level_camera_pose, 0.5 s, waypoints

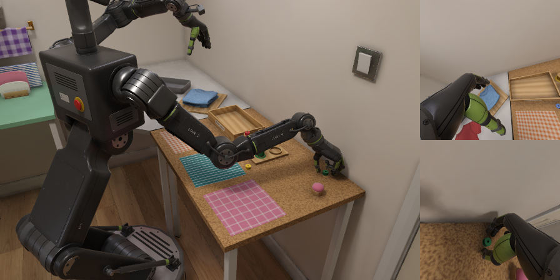R 414 714 947, 2 100 -2, 98 -2 -21, 35, tips 15 21 124, 24 72 125, 6 72 125, -10 40 66, -21 39 60. L -49 365 1304, 0 100 0, -62 0 -79, 96, tips 15 12 123, 21 -106 124, 4 -106 125, -13 -107 122, -28 -104 102. Base. Camera 731, -1 52 85, 100 1 0
R603679487502600498598498479035t500500500i500500500m500500500r500500500l500500500 L488591576500600500438500421096t500500500i500500500m500500500r500500500l500500500 B500500500

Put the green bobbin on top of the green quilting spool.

R603679487502600498598498479030t500504500i499495500m500496500
